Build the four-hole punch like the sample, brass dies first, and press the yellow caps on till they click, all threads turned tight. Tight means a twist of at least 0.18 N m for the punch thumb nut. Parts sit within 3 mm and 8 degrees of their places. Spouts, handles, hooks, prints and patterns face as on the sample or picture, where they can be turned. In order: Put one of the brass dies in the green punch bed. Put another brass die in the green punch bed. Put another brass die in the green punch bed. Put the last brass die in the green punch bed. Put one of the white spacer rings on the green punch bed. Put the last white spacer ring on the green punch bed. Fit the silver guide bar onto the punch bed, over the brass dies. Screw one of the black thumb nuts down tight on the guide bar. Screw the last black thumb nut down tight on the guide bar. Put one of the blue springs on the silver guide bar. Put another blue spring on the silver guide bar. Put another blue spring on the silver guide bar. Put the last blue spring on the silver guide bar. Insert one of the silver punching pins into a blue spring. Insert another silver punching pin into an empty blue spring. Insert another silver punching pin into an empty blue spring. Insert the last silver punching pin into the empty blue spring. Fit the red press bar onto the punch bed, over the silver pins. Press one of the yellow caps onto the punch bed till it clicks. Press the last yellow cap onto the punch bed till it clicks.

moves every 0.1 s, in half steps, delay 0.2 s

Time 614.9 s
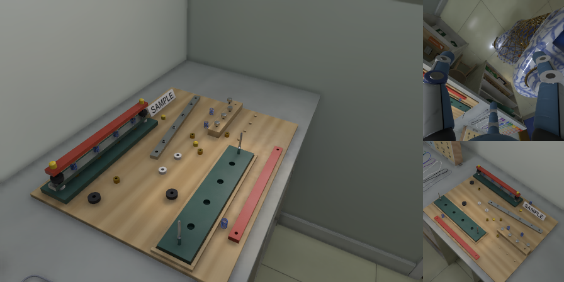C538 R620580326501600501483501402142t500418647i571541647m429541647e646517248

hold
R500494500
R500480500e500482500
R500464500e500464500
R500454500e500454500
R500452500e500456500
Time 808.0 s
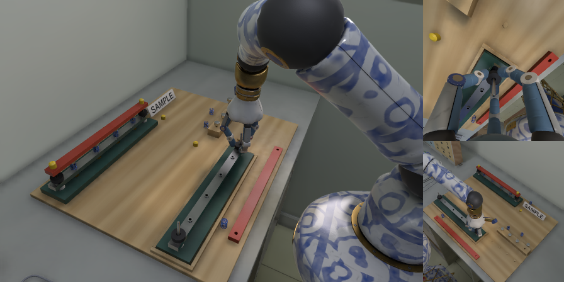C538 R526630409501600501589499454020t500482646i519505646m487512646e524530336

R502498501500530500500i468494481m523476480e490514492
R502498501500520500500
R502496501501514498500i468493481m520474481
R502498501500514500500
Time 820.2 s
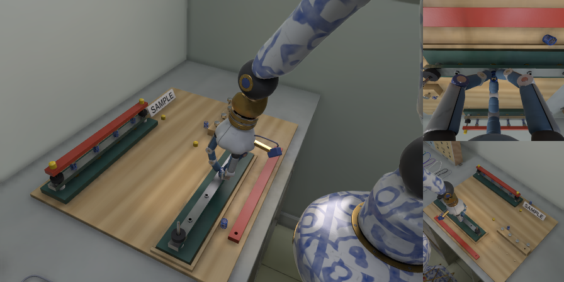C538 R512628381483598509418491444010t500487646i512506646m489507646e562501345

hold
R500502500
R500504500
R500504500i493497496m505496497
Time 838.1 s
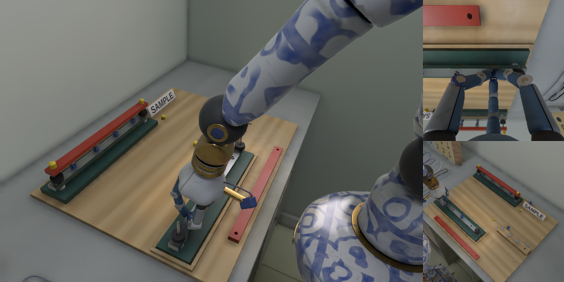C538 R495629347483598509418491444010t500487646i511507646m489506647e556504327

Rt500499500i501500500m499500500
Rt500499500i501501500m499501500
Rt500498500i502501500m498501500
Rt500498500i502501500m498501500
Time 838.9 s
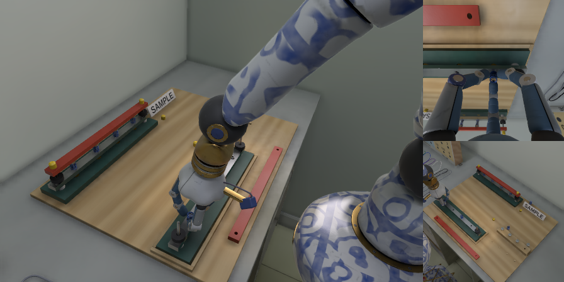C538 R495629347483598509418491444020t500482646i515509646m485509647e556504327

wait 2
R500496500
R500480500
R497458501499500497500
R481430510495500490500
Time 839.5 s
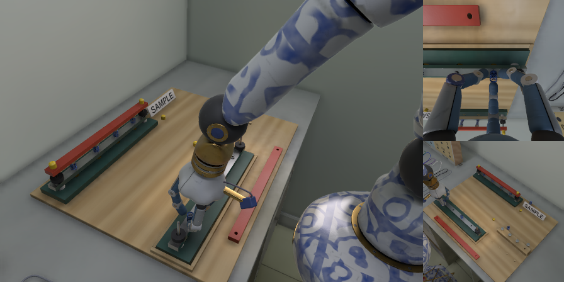C538 R495627347483598509418491444022t500481646i516510646m484509647e557503327

R462412520491500484500
R439420530491500479500
R426442536491500479500
R437478531493500485500
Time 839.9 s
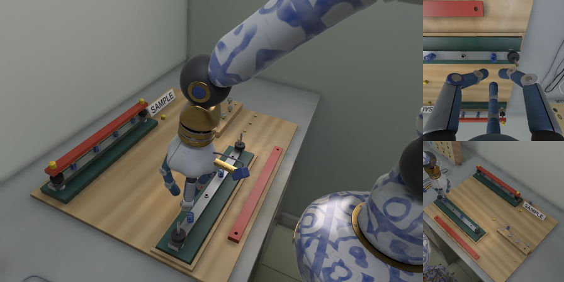C538 R488612350493600504417496444022t500481646i516510646m484509647e557502329

R458504520495500492500
R481512510
hold
hold
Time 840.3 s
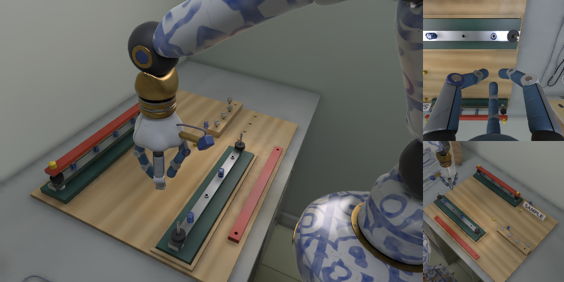C538 R479610355501600501417501445022t500481646i516510646m484509647e547508331

hold
B500498500
B501490500
B503478501
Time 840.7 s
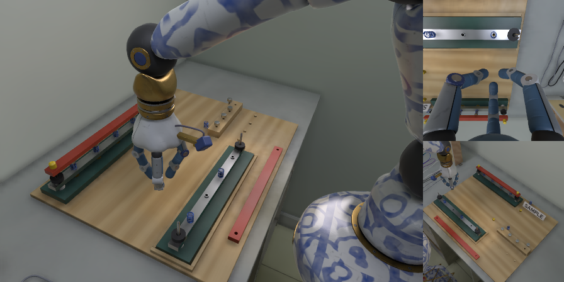C538 R479610355500600501417501445022t500481646i516510646m484509647e547508331

B505466501
B507456502
B508447502
B508441502
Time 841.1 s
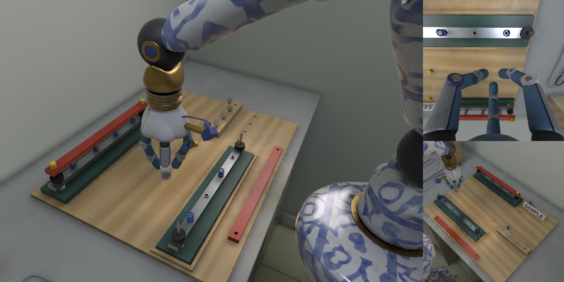C538 R483610367500600501417501444022t500481646i516510646m484509647e551508343

B509436502
B509435502
B509436502
B508441502
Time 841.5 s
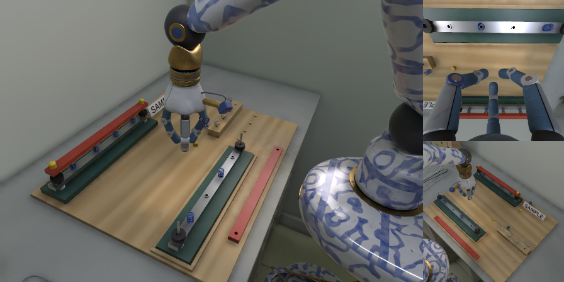C538 R491610391500600501417501444022t500481646i516510646m484509647e559508367

B508447502
B507456501
B505466501
B503477501
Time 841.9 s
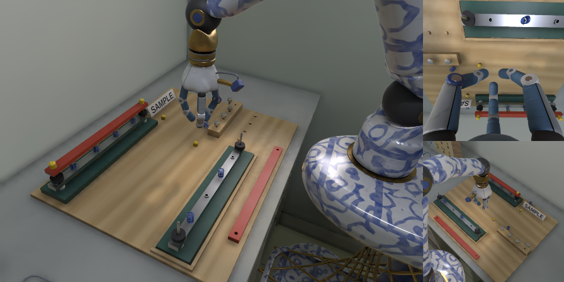C538 R498610412500600501417501444022t500481646i516510646m484509647e566508388

B501490500
hold
hold
hold
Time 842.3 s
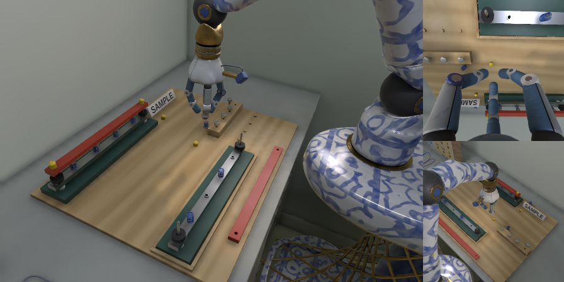C538 R500610417500600501418501443022t500481646i516510646m484509647e568508394

hold
hold
hold
hold
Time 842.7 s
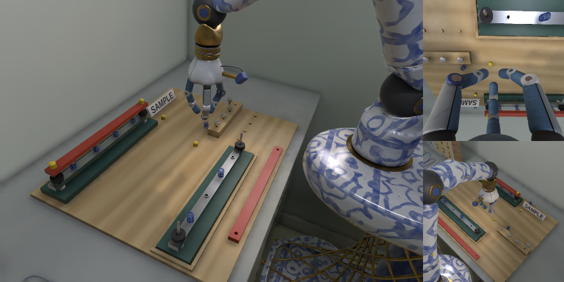C538 R500610417500600501418501443022t500481646i516510646m484509647e568508394

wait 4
R501498520
R503500542500502500500
R506518569500506500500
R508540586500508500500
R508554591500510500500
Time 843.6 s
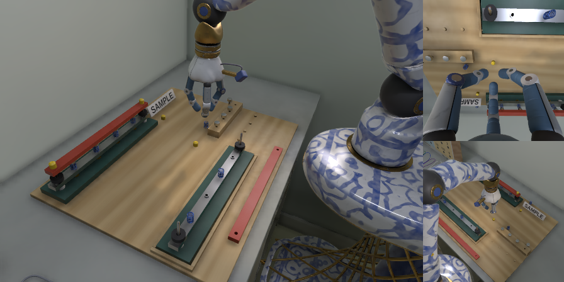C538 R500610423500600501417501444022t500481646i516510646m484509647e566509397

R507556584500510500500
R507552567500508500500
R504546551502506501500
R504536529
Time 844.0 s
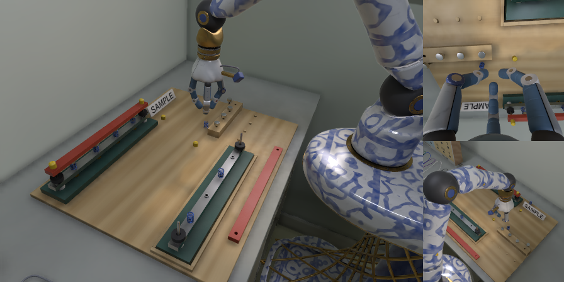C538 R502621440501600500413501450022t500481646i516510646m484509647e559515405

R501526515
R500512504
hold
hold
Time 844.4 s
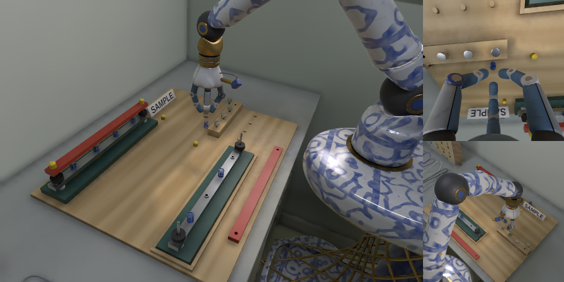C538 R502628446501600501412501452022t500481646i516510646m484509647e556518408

hold
R500500500
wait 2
R500512500
R502524501
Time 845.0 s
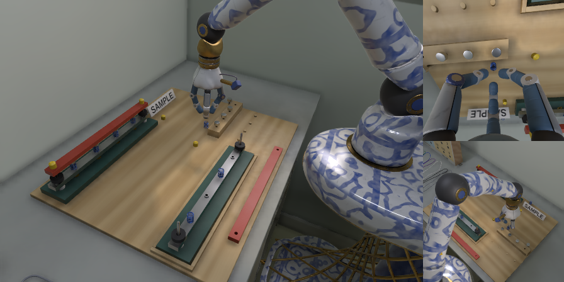C538 R502628446501600501412501452022t500481646i516510646m484509647e556518407

R502536501
R502540501
R500536500
R498524499499500502500
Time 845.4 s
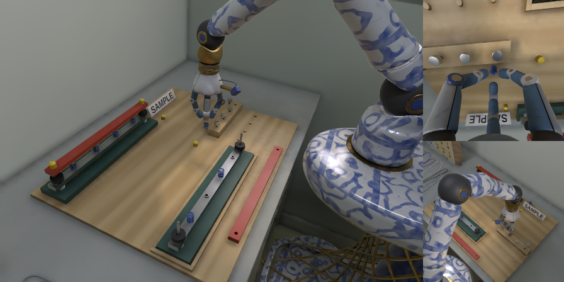C538 R502635446501600501412501452022t500481646i516510646m484509647e554520409

R500512500e493506497
hold
hold
hold
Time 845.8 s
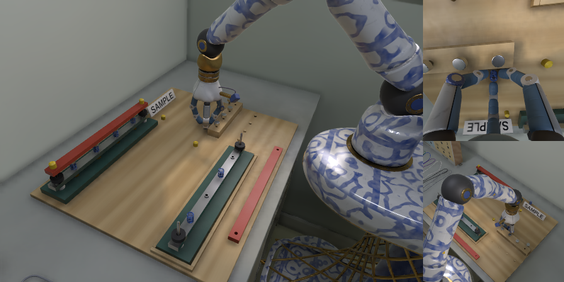C538 R502638446500600501412500452022t500481646i516510646m484509647e552522409

Rt500502500i498499500m503499500
Rt500504500i496498500m505497500
hold
Rt500504500i496498500m505497499
Rt500504500i496498500m505497499
Rt500502500i496497500m502499500
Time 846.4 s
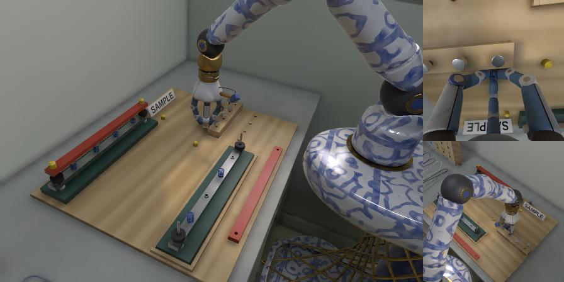C538 R502638446500600501412500452014t500485646i513508646m488507647e552522409

Rt500502499i497498498m504498498
Rt500505497i493496495m507496495
Ri494496496
Rm506496497
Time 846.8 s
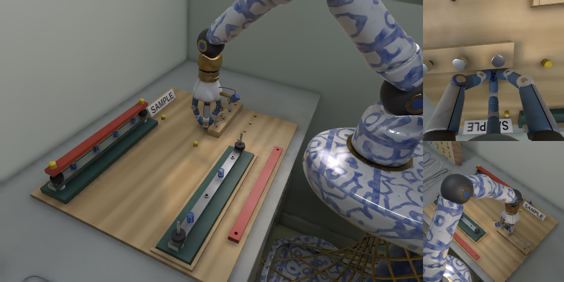C538 R502638446500600501412500452011t500486647i512507647m489506647e552522409

Rt500504498
Rm506497497
hold
R500496500
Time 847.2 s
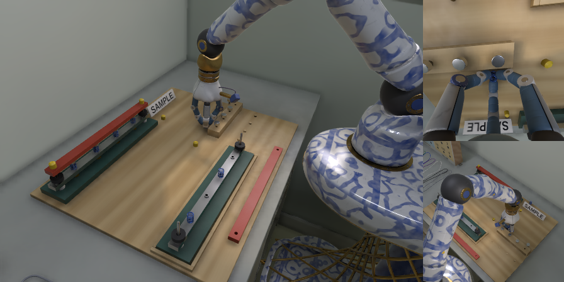C538 R502638446500600501412500452010t500486646i512507646m489506646e552522409

R501478498
R501458492
R501446464501498503500
R502444432503498503500
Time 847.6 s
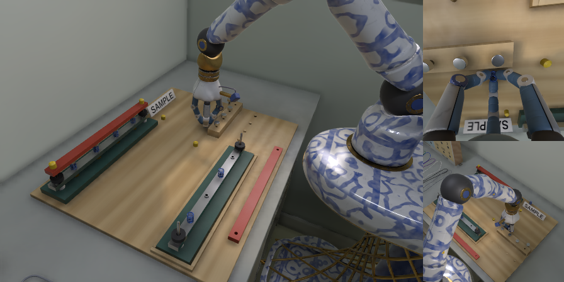C538 R502636446500600501413500452010t500486646i512507646m490506646e554520408

R503454409504498506500
R502466398502496505500
R501478396502496505500
R502484394502496505500
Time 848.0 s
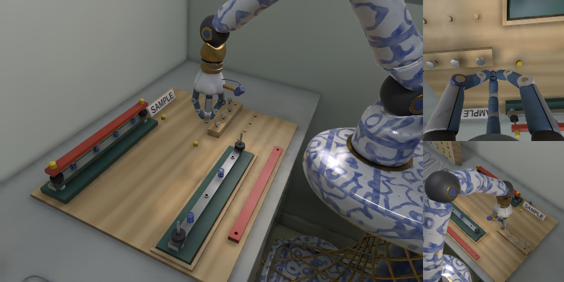C538 R503625431496600503413498450010t500486646i512507646m490506646e563511398

R502490394502496505500
R502492394502498505500e529490447
R503496392504498506500
R503498392502496505500
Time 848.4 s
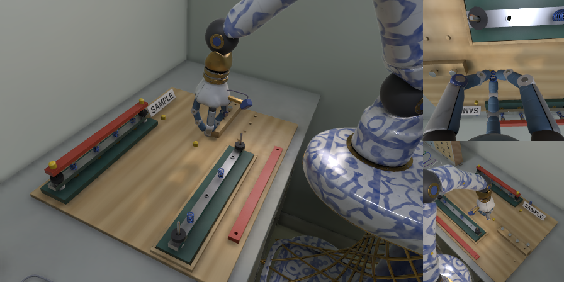C538 R503622409492600505415496448010t500486646i512507646m490506646e570508388

R503502392502496505500
R502506394502496505500t500505498i494497497m505496497
R502508398502496505500
R501508406502498507500
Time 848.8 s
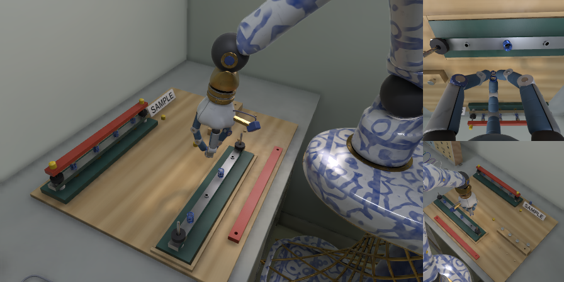C538 R503622387488599507416493446010t500486646i512507646m490506646e574507378

R500510421502498507500
R502512439
R501514458
R501514475
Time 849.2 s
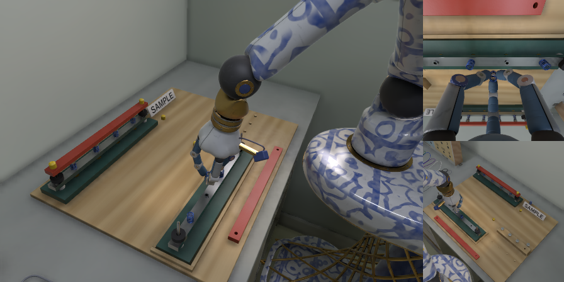C538 R504624369483598509418491444010t500486646i511507646m489505646e576509370

R500508489
hold
hold
hold
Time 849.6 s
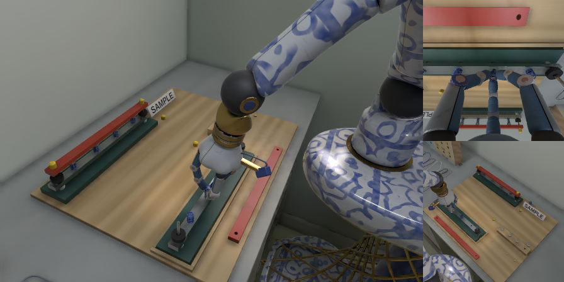C538 R504626364483598509418491444010t500486646i511507646m489505646e575511368

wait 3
R500502500
R503506499502500501500
R503506499m505498497
R501504498
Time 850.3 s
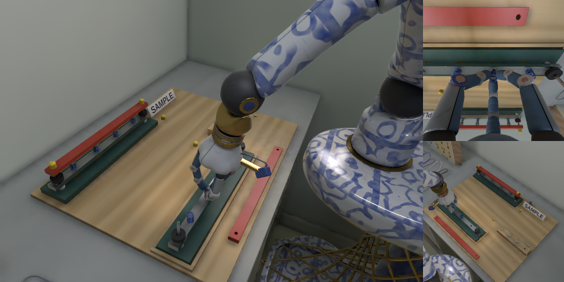C538 R504627364483598509418491444010t500486646i511507646m489505646e575511368

R500504500
R499502502
R499500502
R497500501
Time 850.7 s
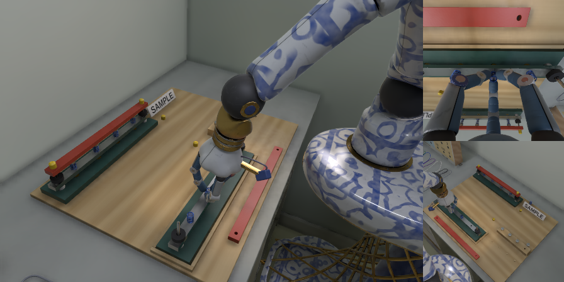C538 R504628364483598509418491444010t500486646i511507646m489506646e575511367

hold
R500502500
R500502500
R500504500
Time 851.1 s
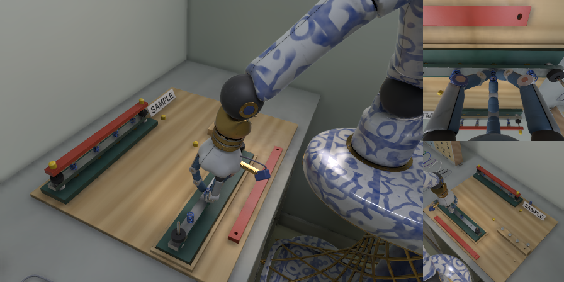C538 R503628364483598509418491444010t500486646i511507646m489506646e574511367

hold
hold
hold
Rt500502499i497498499m503498499
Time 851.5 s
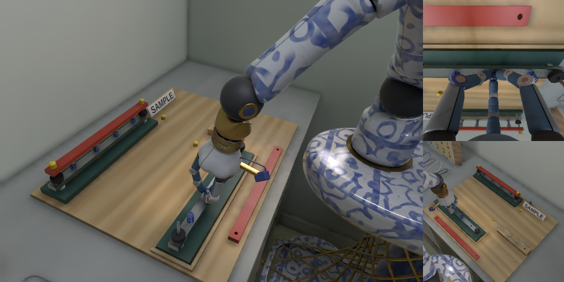C538 R503629364483598509418491444010t500486646i511507646m489506646e574512367

Rt500500499i500499500m501500500
Rt500499500i501500500m499500500
Rt500498500i501501500m499501500
Rt500498500i502501499m498501499
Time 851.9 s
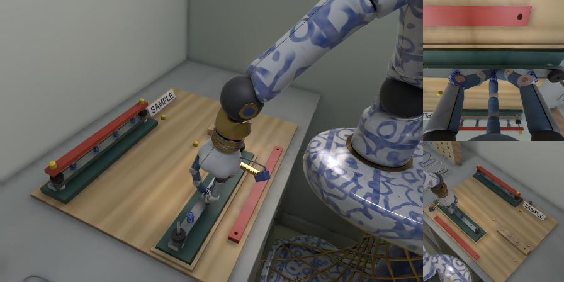C538 R503629364483598509418491444012t500485646i512507647m488507646e574512367

Rt500497500i503502500m497502500
Rt500496500i504502500m495503500
Ri504502501
hold
